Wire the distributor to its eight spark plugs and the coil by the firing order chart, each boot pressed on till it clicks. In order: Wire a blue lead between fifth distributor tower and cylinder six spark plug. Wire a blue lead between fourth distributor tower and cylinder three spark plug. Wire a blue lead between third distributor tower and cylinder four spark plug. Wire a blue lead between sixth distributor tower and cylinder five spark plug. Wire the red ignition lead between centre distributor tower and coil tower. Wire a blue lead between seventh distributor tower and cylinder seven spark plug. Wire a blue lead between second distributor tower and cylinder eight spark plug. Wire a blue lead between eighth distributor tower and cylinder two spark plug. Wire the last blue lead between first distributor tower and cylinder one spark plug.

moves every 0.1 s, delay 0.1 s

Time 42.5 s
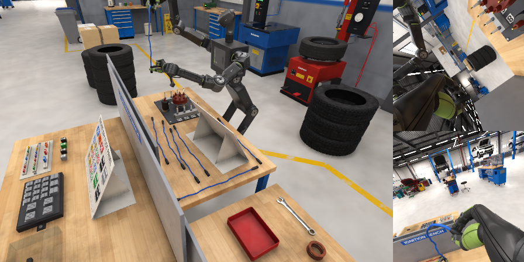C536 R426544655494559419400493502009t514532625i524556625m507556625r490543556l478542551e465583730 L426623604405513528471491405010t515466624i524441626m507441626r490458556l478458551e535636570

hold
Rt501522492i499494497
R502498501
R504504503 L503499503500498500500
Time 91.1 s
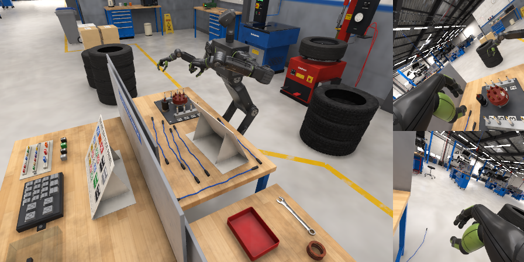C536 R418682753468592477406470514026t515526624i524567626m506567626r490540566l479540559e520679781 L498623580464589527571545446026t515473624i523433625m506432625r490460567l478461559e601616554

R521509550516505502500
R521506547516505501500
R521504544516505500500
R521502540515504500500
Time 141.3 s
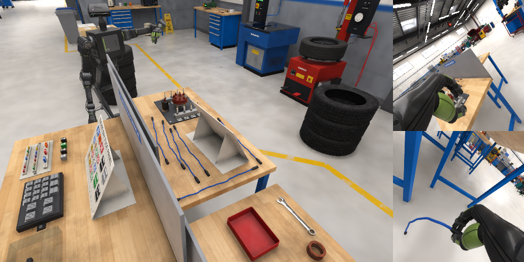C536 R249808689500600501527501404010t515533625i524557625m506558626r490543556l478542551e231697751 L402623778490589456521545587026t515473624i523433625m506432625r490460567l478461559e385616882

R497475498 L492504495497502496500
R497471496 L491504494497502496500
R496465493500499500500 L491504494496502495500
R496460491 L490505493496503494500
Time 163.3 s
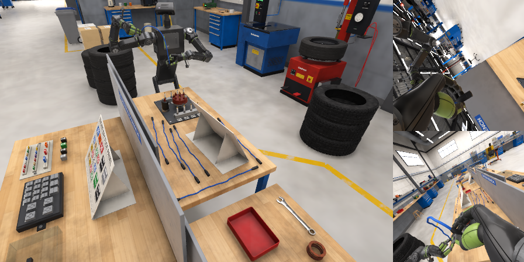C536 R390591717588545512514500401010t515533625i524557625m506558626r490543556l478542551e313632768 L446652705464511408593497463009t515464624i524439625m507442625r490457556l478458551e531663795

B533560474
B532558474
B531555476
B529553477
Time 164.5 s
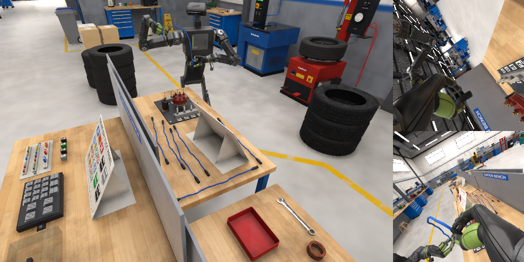C536 R441591718589545495494500400009t515533625i524557625m506558626r490543556l478542551e376632783 L494652696446511416584497446009t515464624i524439625m507442625r490457556l478458551e595663768

B511521491
B509517493
B506512495
B504508497
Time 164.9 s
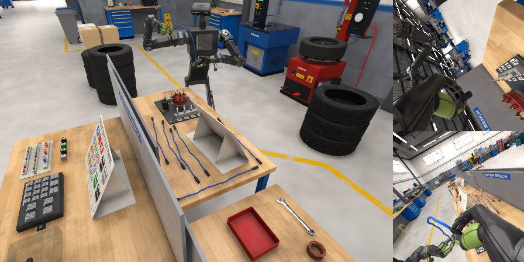C536 R449591717589545492491500400009t515533625i524557625m506558626r490543556l478542551e385632785 L501652694444511418582497443009t515464624i524439625m507442625r490457556l478458551e604663763

B502503498
B502502496
B505505490
B510510482
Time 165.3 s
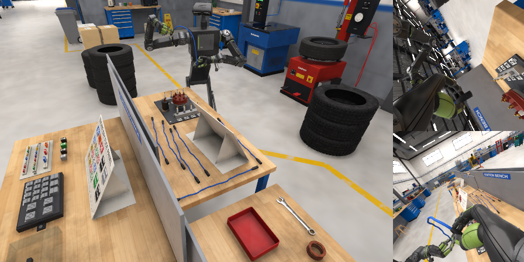C536 R450591717589545492490500400009t515533625i524557625m506558626r490543556l478542551e388632785 L502652693443511418582497443009t515464624i524439625m507442625r490457556l478458551e606663761

B515514475
B519518468
B523521461
B527525453
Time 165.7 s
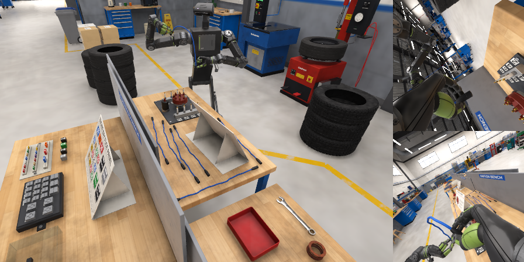C536 R450591718588545485483500401009t515533625i524557625m506558626r490543556l478542551e392632789 L500652691438511423578497437009t515464624i524439625m507442625r490457556l478458551e609663751

B531528447
B535531441
B538533436
B541535431
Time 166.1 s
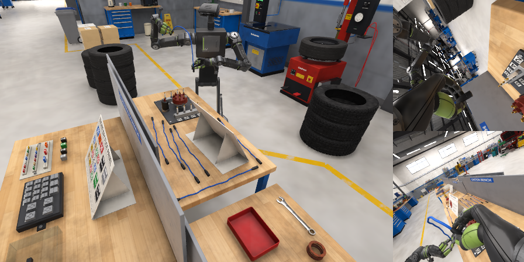C536 R449591719585545472468500405009t515533625i524557625m506558626r490543556l478542551e404632799 L495651684427511433567497426009t515464624i524439625m507442625r490457556l478458551e612663727

B543537427
B546539424
B548540421
B549541419
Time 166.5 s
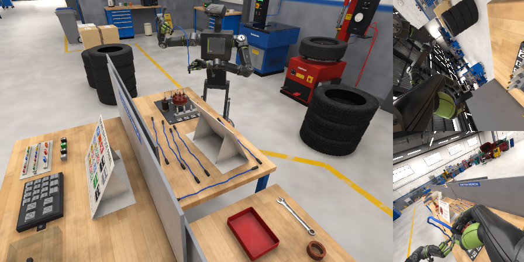C536 R449591720577545454449500414009t515533625i524557625m506558626r490543556l478542551e421632808 L486652677414511451549497413009t515464624i524439625m507442625r490457556l478458551e609663693

B550542416
B550543415
B551543415
B550543417
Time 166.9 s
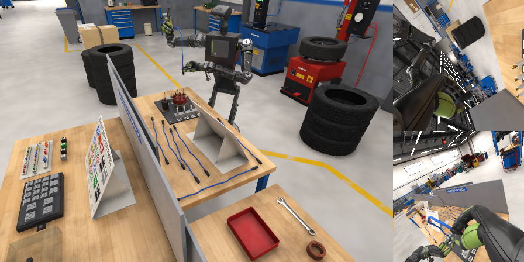C536 R449591722563545437429500430009t515533625i524557625m506558626r490543556l478542551e444632814 L474652671404511474526497404009t515464624i524439625m507442625r490457556l478458551e597663656

B550542417
B549541419
B548540421
B545538425
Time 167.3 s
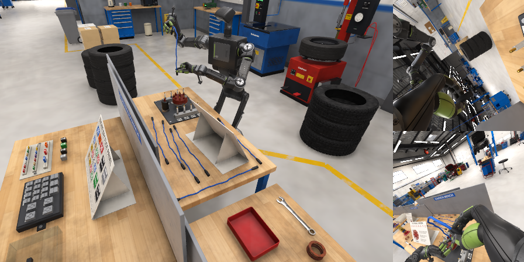C536 R449591724545545423414500449009t515533625i524557625m506558626r490543556l478542551e467632814 L461652668401511498502497400009t515464624i524439625m507442625r490457556l478458551e576663623

B542536429
B539534434
B536532439
B533529444
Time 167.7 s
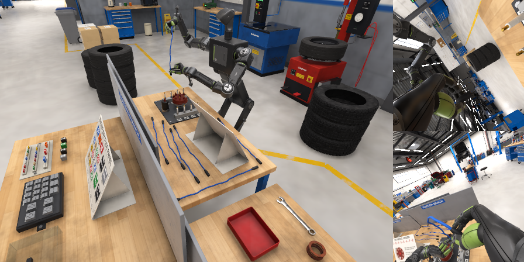C536 R449591725528545415405500469009t515533625i524557625m506558626r490543556l478542551e487632810 L448652668403511519480497402009t515464624i524439625m507442625r490457556l478458551e552663600

B529526450
B525523457
B520519464
B516516471
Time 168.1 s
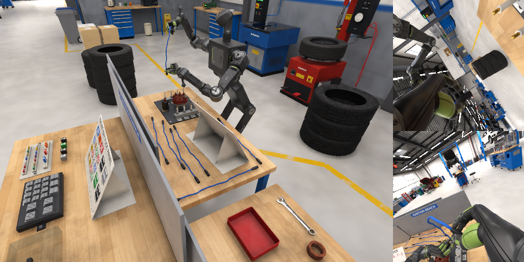C536 R450591726516545412402500482009t515533625i524557625m506558626r490543556l478542551e500632804 L441652669406511533467497406009t515464624i524439625m507442625r490457556l478458551e533663587

B512512478
B508508486
B504503494
hold
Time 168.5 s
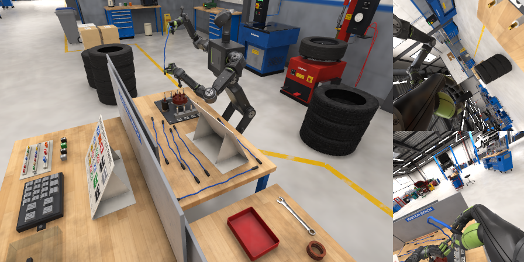C536 R450591726508545411400500491009t515533625i524557625m506558626r490543556l478542551e506632801 L437652671409511540459497409009t515464624i524439625m507442625r490457556l478458551e523663582

hold
hold
hold
hold
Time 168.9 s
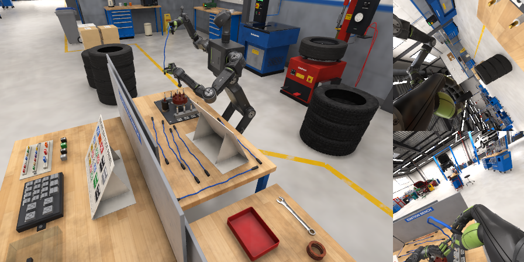C536 R450591727508545411400500491009t515533625i524557625m506558626r490543556l478542551e505632801 L437652671409511540459497409009t515464624i524439625m507442625r490457556l478458551e523663581

R502511495499499500500 L504489496500496500500
R504524493498498500500 L508479496500491500500
R505532491497497499500 L511471496500489500500
R506537488497496499500 L512466494500487500500
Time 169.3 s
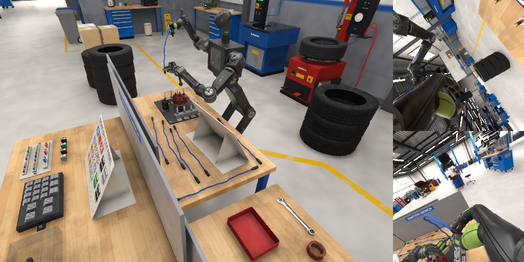C536 R450594725509544411401501490009t515533625i524557625m506558626r490543556l478542551e508636801 L437649670408512536463497407009t515464624i524439625m507442625r490457556l478458551e523660579

R506544486497496499500 L512461492500484500500
R505549485497495499500e526525497 L512459490500481500500
R504549484497495499500 L512457489501480500500
R502548482496494498500 L512457489501481500500
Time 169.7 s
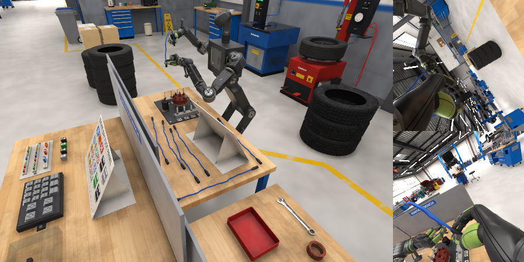C536 R453612720515540410401501484010t515533625i524557625m506558626r490543556l478542551e517647800 L442635667402512516483497401009t515464624i524439625m507442625r490457556l478458551e521662583

R498545479495493498500 L512459490500481500500
R493543475494492498500 L512463490500481500500
R487540471493491498500m499489495 L512474489500481500500
R484536468493489497500e473497497 L512486488500481500500
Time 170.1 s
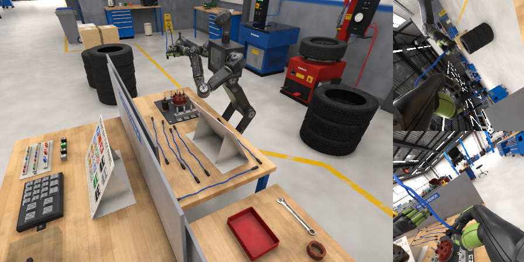C536 R453634711527531409404503472010t515533625i524557625m506558626r490543556l478542551e521654797 L447615660402512485515498401009t515464624i524439625m507442625r490457556l478458551e511657591

R482531468493489497500e465492497 L510499489500483500500
R481527469493490497500 L509509490500484500500
R481525470493491497500 L509517490499485500500
R481524470493490498500 L509524489499485500500
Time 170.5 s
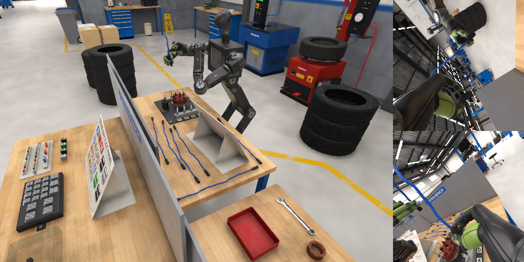C536 R447647699542520411409503458009t515533625i524557625m505558626r490543556l478542551e507653795 L451613655408512463537498407009t515464624i524440625m507442625r490457556l478458551e507655597

R481524469492490498500 L509530488500485499500
R482525467492489497500 L509535487500484500500
R484527465493489497500 L510539486500482500500e511518503
R490525465494491498500 L510541486500481500500
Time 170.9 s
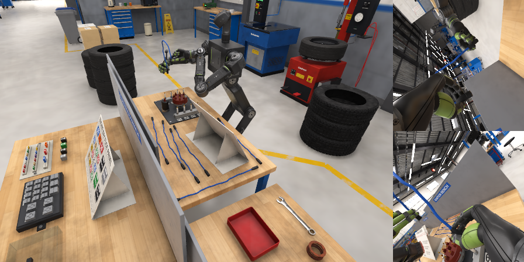C536 R439658687555508417417501445009t515533625i524557625m505558626r490543556l478542551e493666780 L454624650419512443557498418009t515464624i524440625m507442625r490457556l478458551e511662599

R498521467496494499500 L510540485500481500500
R506517471497496499500 L509539485500483500500
R512514475498498499500 L507537485500485500500
R517512478 L504535485500487500500
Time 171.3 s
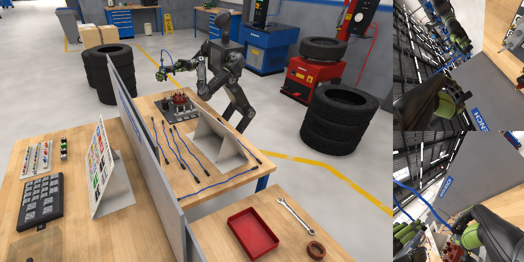C536 R436669673565499424424498435009t515533625i524557625m505558626r490543556l478542551e487676763 L459642643437512423577498436009t515464624i524439625m507442625r490457556l478458551e516670601

R518509480 L501532485500490500500
R516508482 L498529485500494499500e513507490
R512506486 L496526485500497499500e512504487
R509504490 L495521487
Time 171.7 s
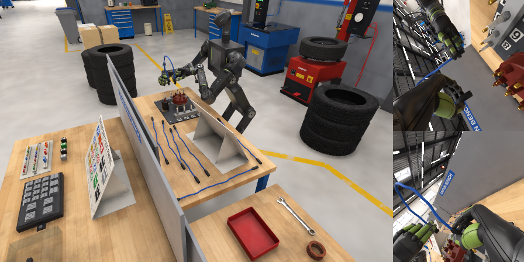C536 R444674663566497425425498434009t515533625i524557625m505558626r490543556l478542551e490680760 L460659636452512413587498451009t515464624i524439625m507442625r490457556l478458551e523675599

R507502493 L496516490
R505500496 L498510493
L499506495
L500503498
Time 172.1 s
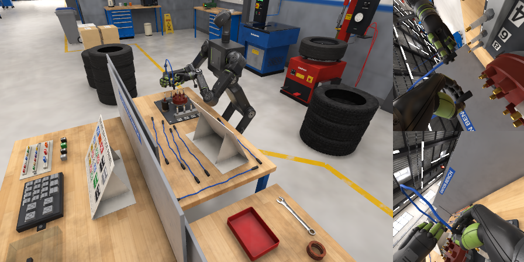C536 R446676660566497425425498434009t515533625i524557625m505558626r490543556l478542551e491681759 L458666631453512413588498452009t515464624i524439625m507442625r490457556l478458551e527677594

hold
hold
hold
hold
R502506501500500501500 L500504498499500501500
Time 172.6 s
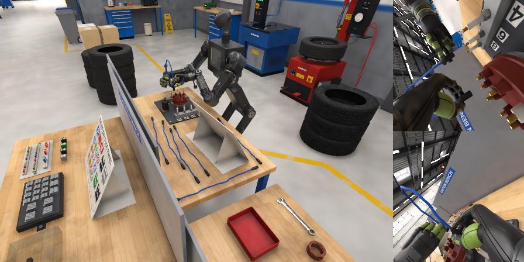C536 R446676660566497425425498434009t515533625i524557625m505558626r490543556l478542551e491681759 L457667631453512413588498452009t515464624i524439625m507442625r490457556l478458551e527677594

R503513501499500501500 L500509497498500502500
R503518501498500501500 L500512497
R503517501 L500511498499500501500
R502512501499500501500 L500508499
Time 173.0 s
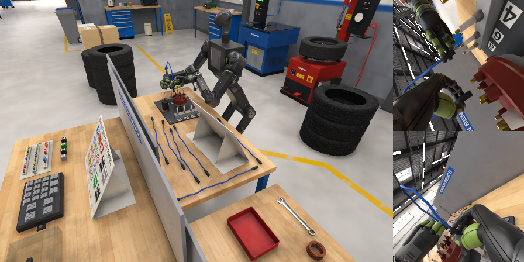C536 R447682660566497425425496434009t515533625i524557625m505558626r490543556l478542551e493683757 L457671630452510413588498452009t515464624i524439625m507442625r490457556l478458551e529678593

R501506500t501521493 L501505499
hold
R502500499 L501500500
hold
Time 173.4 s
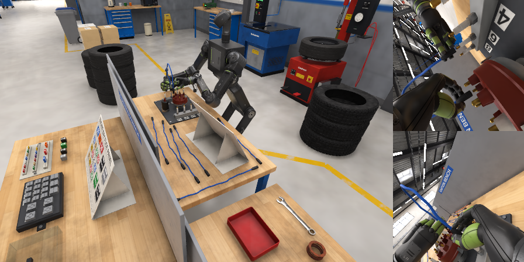C536 R447685661566496425425495434009t515533625i524557625m505558626r490543556l478542551e494685755 L457673630452509413588498452009t515464624i524439625m507442625r490457556l478458551e530678593

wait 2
L501500500
L501501500500500501500
R501500499 L501502500
R502501499 L501502499
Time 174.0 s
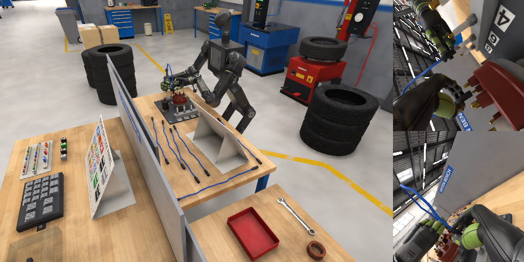C536 R447685660566496425425495434009t514533625i524557625m505558626r490543556l478542551e494685755 L456674630452509413588499452009t515464624i524439625m507442625r490457556l478458551e530679593

R502502500 L502502499
R502503500 L502503499
R501503500 L501503500
R501503499 L501503500
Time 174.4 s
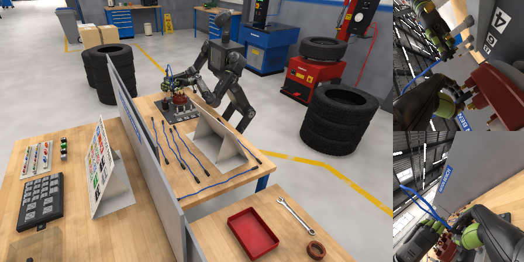C536 R447686661566496425425495434009t514533625i524557625m505558626r490543556l478542551e495685755 L456675630452509413588499452009t515464624i524439625m507442625r490457556l478458551e531679593

hold
hold
hold
hold
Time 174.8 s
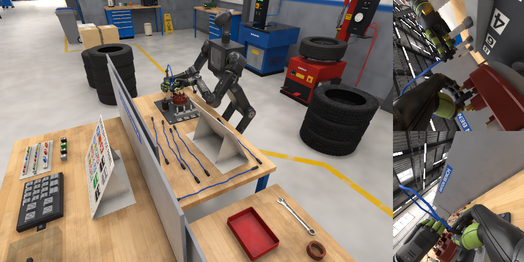C536 R447687660566496425425495434010t515533625i524557625m505558626r490543556l478542551e495686754 L456676630452509413588499452009t515465624i524440625m507442625r490457556l478458551e531679593

hold
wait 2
Lt504471487i497515494m499513493r500500501
L502503499t506462479i496520491m498518490
L502505498t506461479i497521491
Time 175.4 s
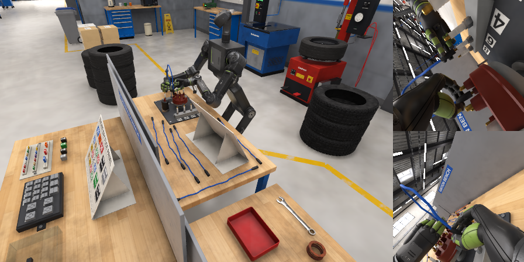C536 R447687660566496425425495434010t515533625i524557625m505558626r490543556l478542551e495686754 L456676630452509413588499452008t515464624i524440625m507442625r490457556l478458551e531679593

L502507498r500500499
L502509498
L504511497t505460478m495519490
L505510496e502500497
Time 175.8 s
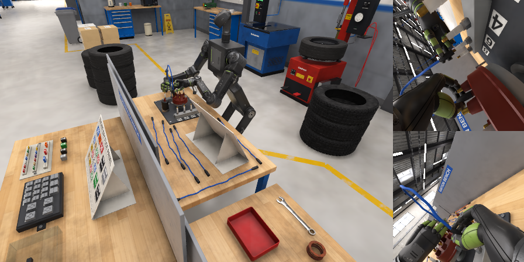C536 R447687661566496425425495434010t515533625i524557625m505558626r490543556l478542551e495686754 L456677630452508413588500452007t515464624i528441625m510443624r490457556l478458551e532680593

hold
L504508496
hold
hold
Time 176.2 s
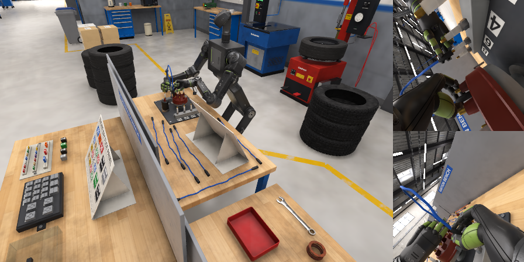C536 R447687661566496425425495434010t515533625i524557625m505558626r490543556l478542551e495686754 L456678630452508413587501452007t513464624i528441625m506442625r490457556l478458551e532679592

hold
Rt501526490i498489496m500487493 L503506497t507463480i492519492m499518490r499500500
Rt503536483i496484493m500482490l500500501 L502505498t505477490i494512496m499509495r500501502l501501502
R502504500t504538481i496483492m499481489 L501503498t503499498i497500499m501497499r500502507l501502505
R503507500i496482492 L500501499t503510501i499493500m502491501r500502506l501502507
